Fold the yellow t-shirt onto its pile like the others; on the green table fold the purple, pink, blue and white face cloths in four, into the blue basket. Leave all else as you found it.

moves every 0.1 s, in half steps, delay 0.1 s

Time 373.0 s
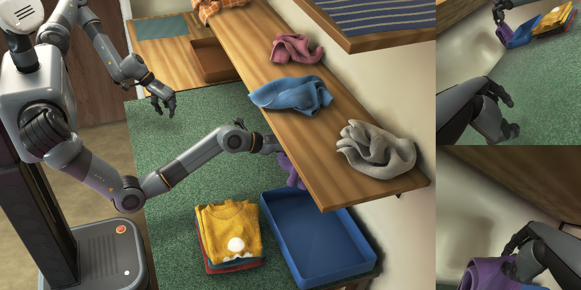C543 R556719475559578518581442486000t512536622i524555624m506545564r486543556e429728446 L446743562508600497406509532017t517477623i526430625m506456575r487460567e358660626

R539500440508510497500
R536502439504506500500
R534502438502504501500
R532506437502504501500
R531506439504504500500
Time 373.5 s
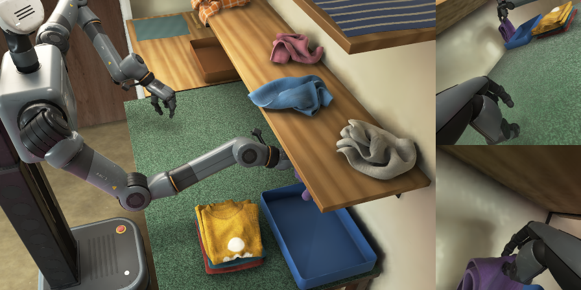C543 R568719459562577518578443476000t512536622i524555624m506545564r486543556e435723443 L446743562508600497406509532017t517477623i526430625m506456575r487460567e358660626

R529508439
R528508436502504501500
R526510435502504501500
R526512437502504501500
R526514437
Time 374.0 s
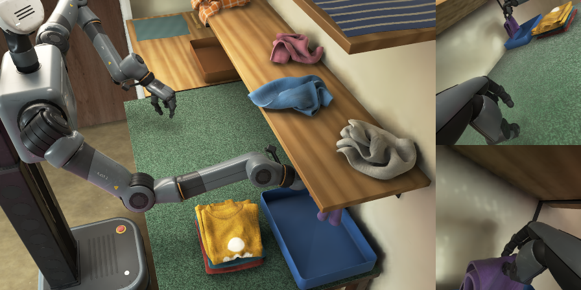C543 R576722442562577518578444472000t512536622i524555624m506545564r486543556e440717438 L446743562508600497406509532017t517477623i526430625m506456575r487460567e358660626

R524518441502502501500
R522518446
R519520454
R514520460
R512518466
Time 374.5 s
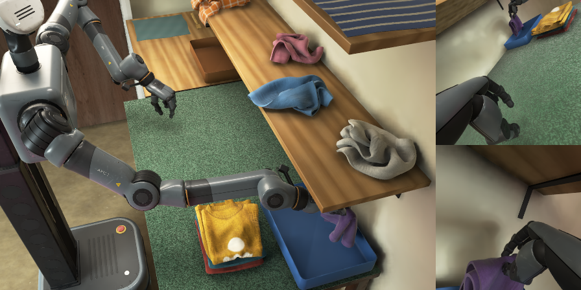C543 R582727426561577518578445470000t512536622i524555624m506545564r486543556e446709433 L446743561508600497406509532017t517477623i526430625m506456575r487460567e358660626

R509516473
R508510480
R506508485
R501502492
R499502497
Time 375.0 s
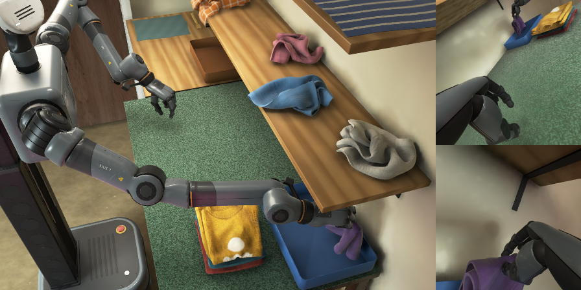C543 R585731419562577518578445470000t512536622i524555624m506545564r486543556e449703432 L446743562508600497406509532017t517477623i526430625m506456575r487460567e358660626

hold
hold
hold
hold
hold
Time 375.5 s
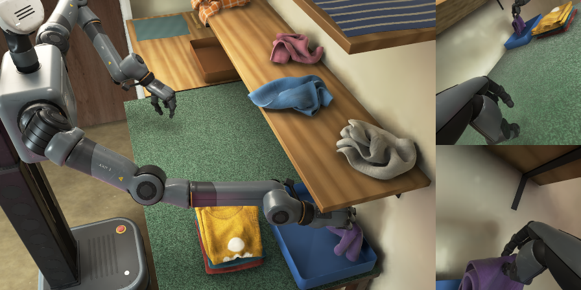C543 R585731419562577518578445470000t512536622i524555624m506545564r486543556e449703432 L446743562508600497406509532017t517477623i526430625m506456575r487460567e358660626

hold
hold
hold
hold
hold
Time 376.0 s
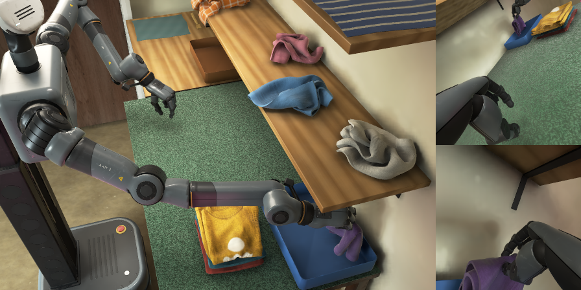C543 R585731419561577518578445470000t512536622i524555624m506545564r486543556e449703432 L446743562508600497406509532017t517477623i526430625m506456575r487460567e358660626

hold
hold
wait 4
R496498498
R491498496499500502500
R484500496498500504500
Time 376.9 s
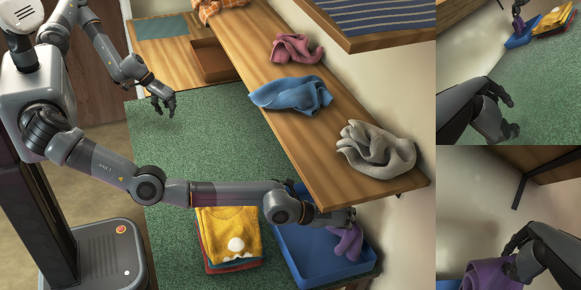C543 R584731419561577518578445470000t512536622i524555624m506545564r486543556e449703432 L446743562508600497406509532017t517477623i526430625m506456575r487460567e358660626

R480500496498500504500
R476500495500500506500
R473500493499500508500
R469500492496500509500e474520468
R467502491496500509500t506510497
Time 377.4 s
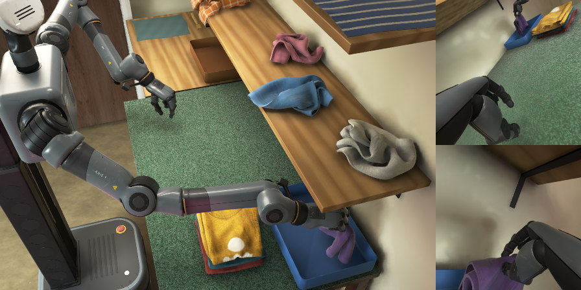C543 R579731417557580517581448471000t512536622i524555623m506545564r486543556e443709427 L446743562508600497406509532017t517477623i526430625m506456575r487460567e358660626

R467502491498500510500
R469504492497500512500
R471504492497500512500
R472506495497500512500
R474512496497500512500
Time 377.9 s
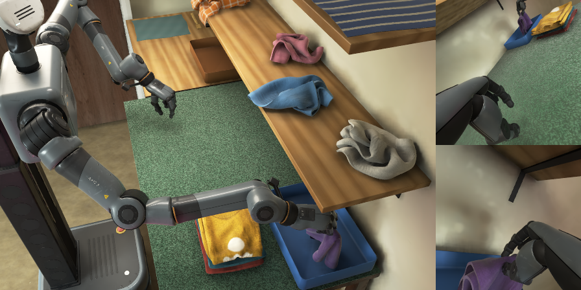C543 R569732415549586514585456472000t512535622i524555623m506545564r486543556e437714419 L446743562508600497406509532017t517477623i526430625m506456575r487460567e358660626

R478516495497500512500
R486522498497500512500i499490497
R494526500497500507500
R503528503498500504500
R513530505502500501500t506512497i499490496
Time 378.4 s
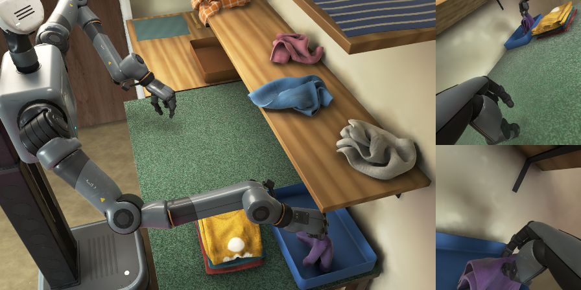C543 R564738414541591512589463473000t512534623i524553624m506545564r486543556e434715417 L446743562508600497406509532017t517477623i526430625m506456575r487460567e358660626

R519528508501502498500
R520528508502502496500
R520528508502502496500
R521526506502502496500
R522526509502502494500
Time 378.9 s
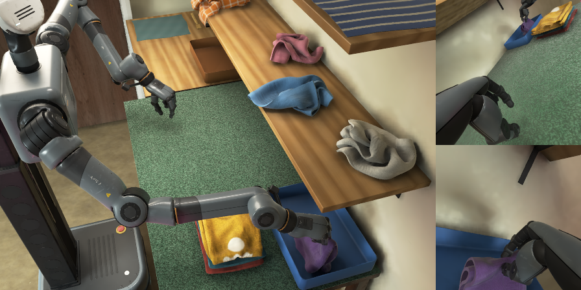C543 R569746416542590513588463472000t512534623i524553624m506545564r486543556e438714423 L446743562508600497406509532017t517477623i526430625m506456575r487460567e358660626

R522524509502502494500t506513496
R521522506502502494500
R521520506
R519518506502500496500t506513497
R516514504502500496500
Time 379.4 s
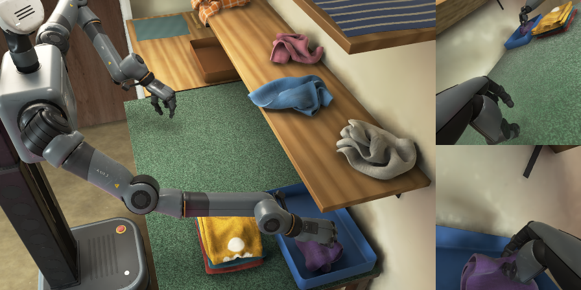C543 R575753418546588514587460470000t512534623i524553624m506545564r486543556e445709431 L446743562508600497406509532017t517477623i526430625m506456575r487460567e358660626

R510510502
R508504501501502498500i499489496
R504502500
Rt506513496
Ri499488495
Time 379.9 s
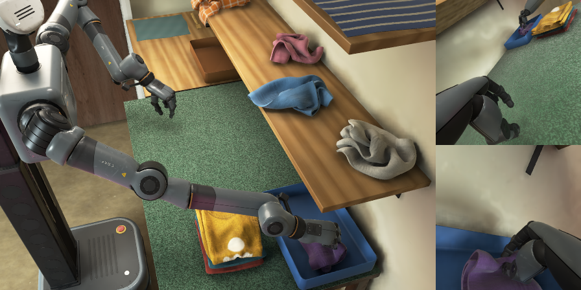C543 R578755419548587515585458469000t512535623i524554624m506545564r486543556e450703436 L446743562508600497406509532017t517477623i526430625m506456575r487460567e358660626

Rt506514496
hold
R501496503t506508498i500495498m500500502r500499502
R501494503499500497500t505497500i500507500m500500506r500499505
R503494503t505489501i501515501m500498509r500498509
R504494502501500498500t505488500i501515500m500499508r500499508
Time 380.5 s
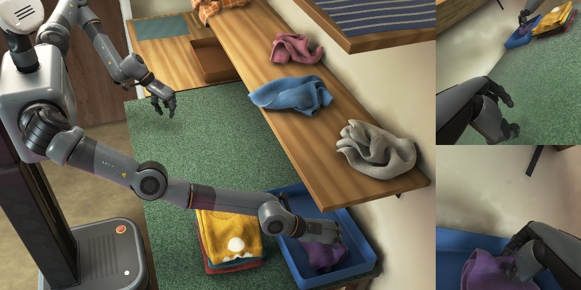C543 R578754419549586514585457469002t514533623i524558625m506544567r487542559e450703436 L446743562508600497406509532017t517477623i526430625m506456575r487460567e358660626

R504492502t503489500i501513500m500500506
R502492501t501496500i501505500
R503488503501500498500i500501500r500500501
R505486504t499501500i500498500
R507486503501500498500
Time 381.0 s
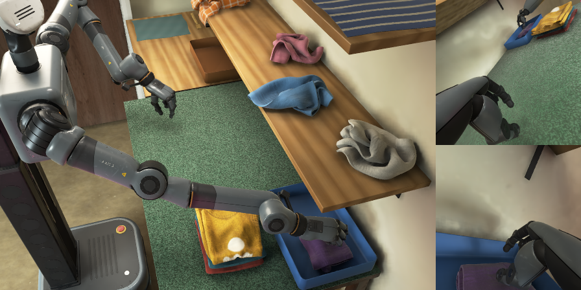C543 R579752420550585515584456469019t517522624i526571625m506544575r487541566e450703436 L446743562508600497406509532017t517477623i526430625m506456575r487460567e358660626

R507486503
R507484505
R505484504501500498500
R502476505
R500468506
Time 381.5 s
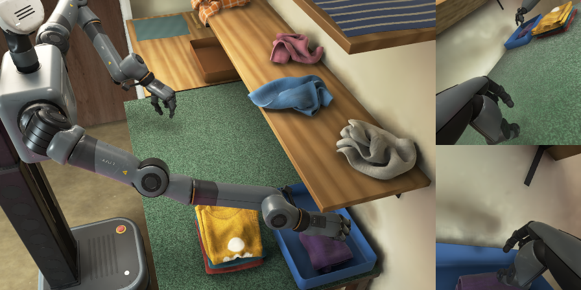C543 R581748421551585515584455469018t517522623i526570625m506544575r487541567e451701437 L446743562508600497406509532017t517477623i526430625m506456575r487460567e358660626

R497464507
R494464509
R486466514498498504500
R475468518498498506500
R469468518498498506500
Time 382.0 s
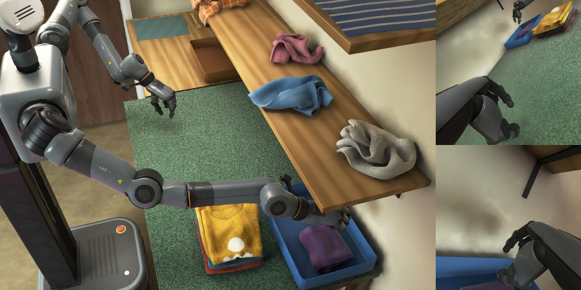C543 R579738424550586515585456470018t517522623i526570625m506544575r487541567e447707432 L446743562508600497406509532017t517477623i526430625m506456575r487460567e358660626

R469468518496496505500
R469468518496496505500
R472470517498496506500
R483482510
R495494502
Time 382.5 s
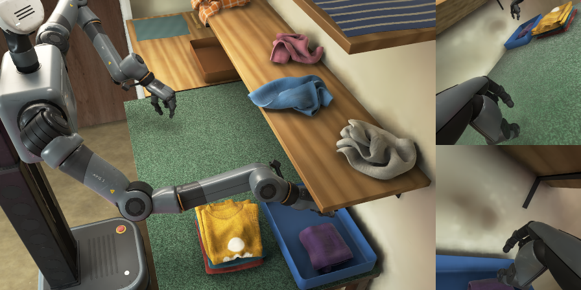C543 R571729428546588513587459473018t517522623i526570625m506544575r487541567e440713427 L446743562508600497406509532017t517477623i526430625m506456575r487460567e358660626

hold
hold
L508496486498502499500
L517490470496506498500
L529484451496512498500
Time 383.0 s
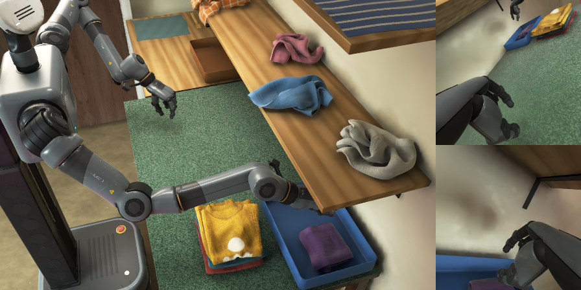C543 R571729428545588514587459473018t517522623i526570625m506544575r487541567e440714426 L447742559509600496406509533017t517477623i526430625m506456575r487460567e359660626

L539482436494514498500
L545478427493514497500
L545476426493516497500
L546476424493518497500
L546476424493516497500e575504474
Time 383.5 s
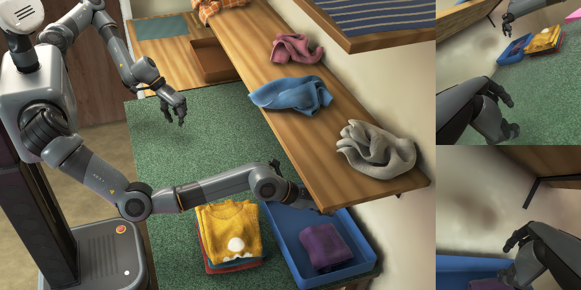C543 R571729428545588514587459473018t517522623i526570625m506544575r487541567e440714426 L458737541510599489412514546017t517477623i526430625m506456575r487460567e376665624

Re500498496 L546476424493516497500e575498470
L546476424492516499500e572496467
L546476424491516496500e566500464
L544478425491516496500
L543478427493516497500
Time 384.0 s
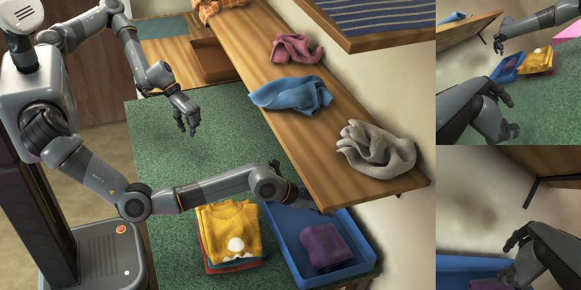C543 R571730428545588514587459473018t517522623i526570625m506544575r487541567e440714426 L471730519509598480421519558017t517477623i526430625m506456575r487460567e397665615

L541478432493514497500
L532484448494512498500
L522488466496508498500
L511492483
hold
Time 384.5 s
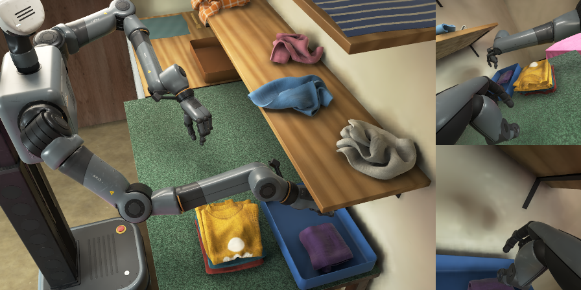C543 R571729428545588514587459473018t517522623i526570625m506544575r487541567e440714426 L480726504508596474428523565017t517477623i526430625m506456575r487460567e410662604

hold
hold
L500502500
R500510500e500508500 L500510500e500510500
R500526500e500524500 L500526500e500524500
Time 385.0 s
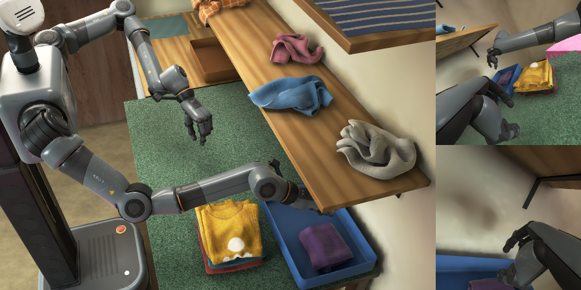C543 R571730428545588514587459473018t517522623i526570625m506544575r487541567e440714426 L481726504508596474428524565017t517477623i526430625m506456575r487460567e410662604

R500542500e500538500 L500542500e500540500
R500548500e499544502 L500548500e499548502
R500548500e499544502 L500548500e499548502
R499542502e500542500 L500542500e500542500
R499530502e501538498 L498530499e500530500
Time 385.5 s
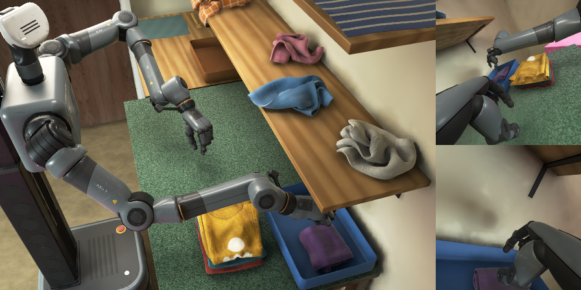C543 R571742428545588514587459473018t517522623i526570625m506544575r487541567e440724426 L481738504508596474428524565017t517477623i526430625m506456575r487460567e410673604

Re501520498
hold
R498496499
hold
hold
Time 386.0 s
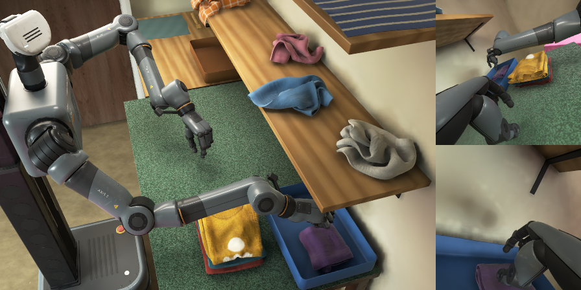C543 R571744428545588514587459473018t517522623i526570625m506544575r487541567e440728426 L480740504508596474428524565017t517477623i526430625m506456575r487460567e410677604

B501500500
B510500500
B524500500
B536500500
B539500500
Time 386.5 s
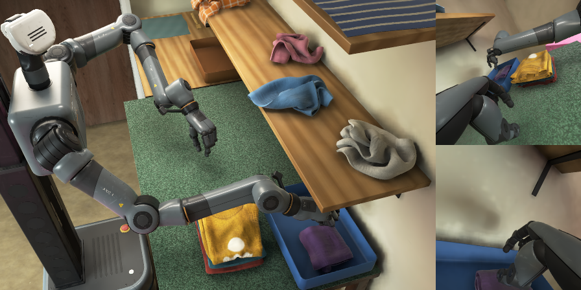C543 R576743430546588514587459473018t517522623i526570625m506544575r487541567e445728427 L486740506509596474428524565017t517477623i526430625m506456575r487460567e415677605

B534500500
B519500500
hold
L488494497
hold
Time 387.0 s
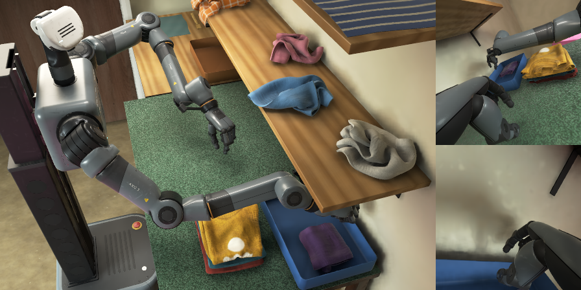C543 R589745434545588514588460473018t517522623i526570625m506544575r487541567e458728431 L499741509508596474428523565017t517477623i526430625m506456575r487460567e428677609

hold
hold
hold
hold
hold
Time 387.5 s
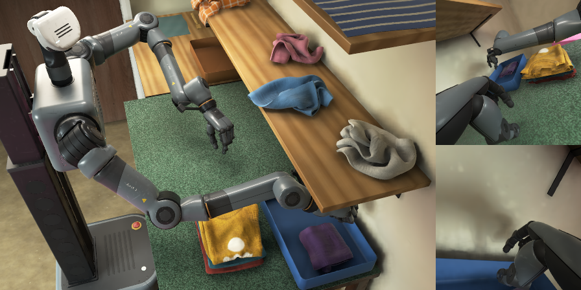C543 R589745433545588514587460473018t517522623i526570625m506544575r487541567e458728431 L499741509508596474428524565017t517477623i526430625m506456575r487460567e428677609

hold
Rt500499500i500501500
R501502498499500502500t500493500i501507500
R499502497498498504500t500492500i501509500
R497502497498496506500
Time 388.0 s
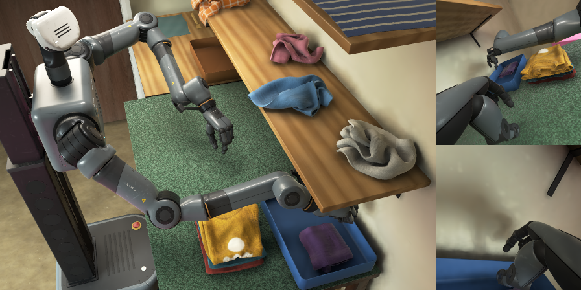C543 R588745433544589513588460474023t517519624i526573625m506544575r487541567e458728431 L498741509508596474428524565017t517477623i526430625m506456575r487460567e428677609

R498504495497496507500
R497508490495496511500
R497508490495496513500
R497508490495496513500
R497508490495494513500
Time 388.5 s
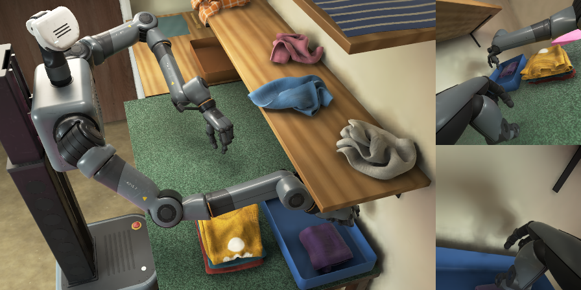C543 R588747431535593512592468478030t517515623i526579625m506544575r487541567e460725429 L498741509508596474428524565017t517477623i526430625m506456575r487460567e428677609

R497510490495494513500
R497508490495496511500
R497510490495496513500
R497506490495494513500
R497508490495494513500
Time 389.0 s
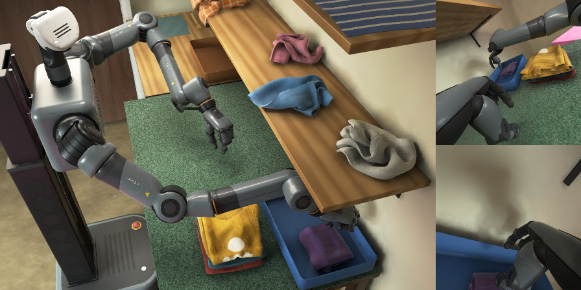C543 R587749428523597509596478484030t517515623i526579625m506544575r487541567e463720429 L498741509508596474428524565017t517477623i526430625m506456575r487460567e428677609

R497508490495496513500
R497510490495496513500
R497508490495494513500
R499508491495494513500
R499508491495496511500
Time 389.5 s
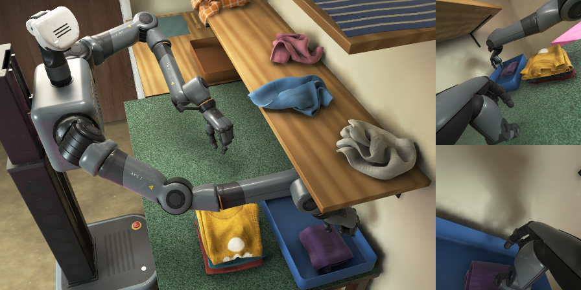C543 R585752425510599505599490490030t517515623i526579625m506544575r487541567e467714431 L498741509508596474428524565017t517477623i526430625m506456575r487460567e428677609

R497508490495496511500
R497510492495494513500
R499508493495496511500
R498506495496496509500
R499504497497496507500
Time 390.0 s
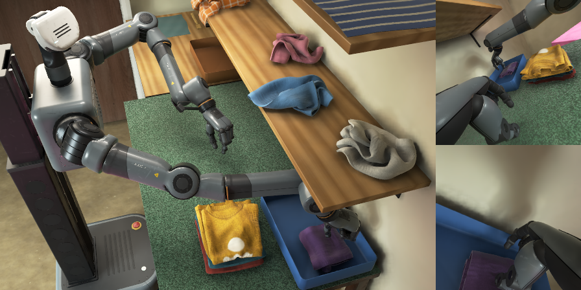C543 R584755423499600501600501494030t517515623i526579625m506544575r487541567e472705437 L498741509508596474428524565017t517477623i526430625m506456575r487460567e428677609

R500500496
R500498496499500502500
hold
hold
hold
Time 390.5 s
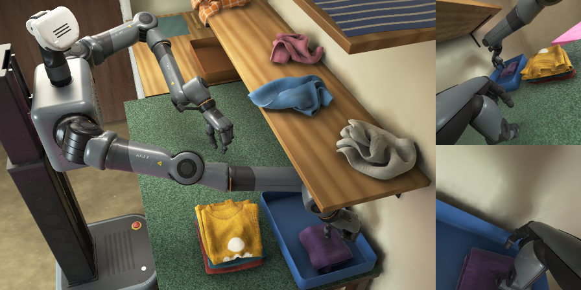C543 R584755422496600500600504496030t517515623i526579625m506544575r487541567e475697442 L498741509508596474428524565017t517477623i526430625m506456575r487460567e428677609

Re496504494
R500510500e498516495 L500510500e500510500
R498526499e498528499 L500524500e500526500
R499536502e500536500 L500534500e500534500
R502532501e500534500 L500532500e500532500
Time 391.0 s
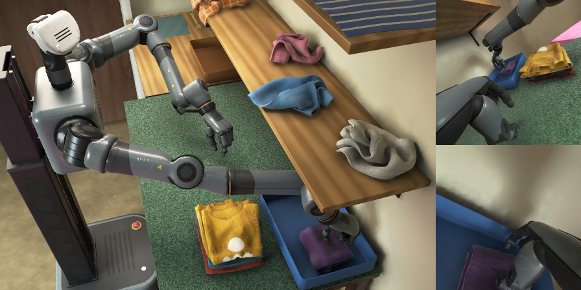C543 R584759422496600500600504496030t517515623i526579625m506544575r487541567e475700441 L498744509508596474428524565017t517477623i526430625m506456575r487460567e428680609

R500520500 L500522500
L500506500
Rt501501500
hold
hold
hold
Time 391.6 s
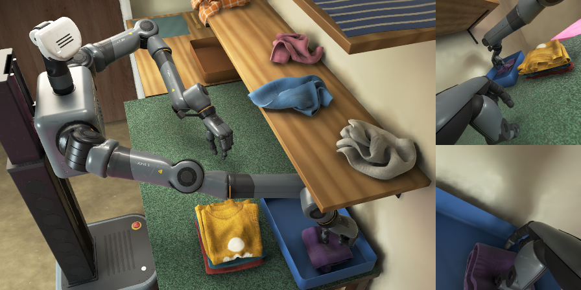C543 R584761422496600500600504496031t516514623i526579625m506544575r487541567e475704441 L498748509508596474428524565017t517477623i526430625m506456575r487460567e428684609

hold
R503512499
R503516499t501500501e503492510
R503516499e499500502
R503518499e493512491
R503520499e493514491
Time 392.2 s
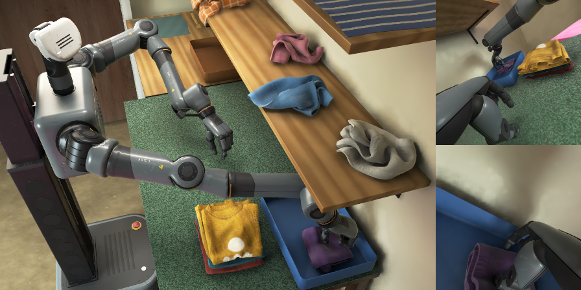C543 R584762422496600500600504496032t516513624i526579625m506544575r487541567e476703442 L498748509508596474428524565017t517477623i526430625m506456575r487460567e428684609

Rt502501500e494510498
R503518499501502498500t502501500
Rt502501500e497508501
hold
hold
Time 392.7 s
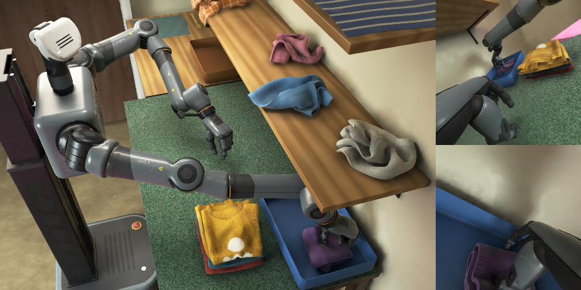C543 R584762422496600500600504495031t516513624i526579625m506544575r487541567e475704441 L498748509508596474428524565017t517477623i526430625m506456575r487460567e428684609

hold
Re495514491
Rt503502500
R503520499e493514480
Re493512475
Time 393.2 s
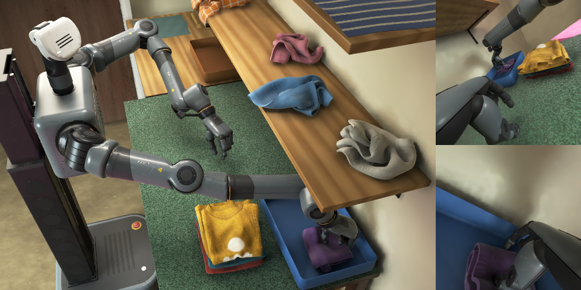C543 R584762422496600500600504495031t516514623i526579625m506544575r487541567e475705440 L498748509508596474428524565017t517477623i526430625m506456575r487460567e428684609

R500524506502498501500t501505500i500496500e498506488
R498528510502498505500i500495500e501486507
R498520499500500504500t501505500e510478508
R499516491499502502500i500496500e497490475
R496518494500502500500t502503501i500496500
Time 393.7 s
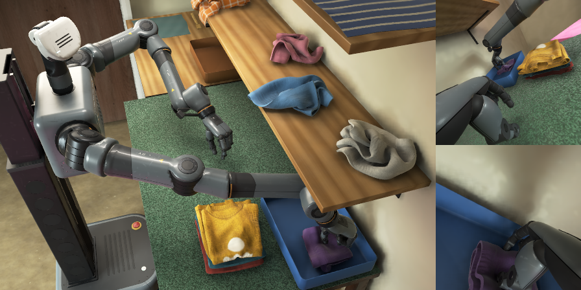C543 R583762423493600500600507496025t515518623i526574625m506544575r487541567e475701438 L498748509508596474428524565017t517477623i526430625m506456575r487460567e428684609

R493518497i500496500
R492518499t501503501i499496500
R492518499t501502500i500496500
R492518499t501502500i500496500
R492518499t501501501i500495500
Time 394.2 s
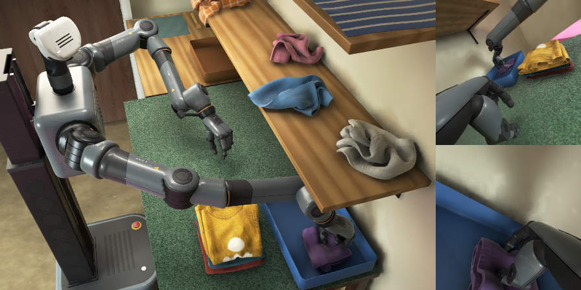C543 R581762422493600500600507496015t516525623i525569625m506544575r487541567e472701427 L498748509508596474428524565017t517477623i526430625m506456575r487460567e428684609

R491518501t501501501i500495500
R494518500t500500501i499495500
Rt500500501i499494500
Rt500500501i499493499
Rt500501501i499493499
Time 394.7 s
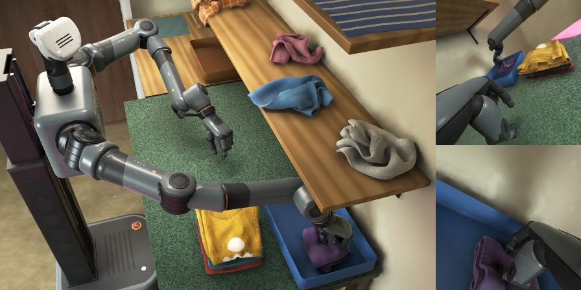C543 R580761422494600500600506496008t516530623i525564626m506544575r487541567e470701422 L498748509508596474428524565017t517477623i526430625m506456575r487460567e428684609

Rt500502501i499492499
hold
Rt501503500i500493499
Rt501500500i500496499
Rt501507499i499490497m500500499r500500499
Rt502513496i499485494m500500497r500500497
